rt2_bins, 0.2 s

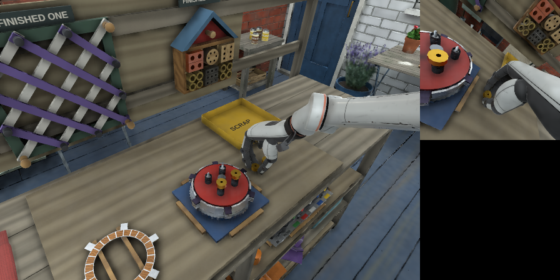R 588 -112 39, 0 1 -100, 100 1 0, 17, tips 22 48 176, 34 89 178, 9 83 178, -14 61 79, -31 60 72. Base. Camera 238 390 614, 59 -51 -63, -63 -77 3

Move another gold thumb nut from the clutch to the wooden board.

0 128 128 128 128 128 128 221 128 125 128 128 130 128 128 130 128 128 128 128 128 128 128 128 128 128
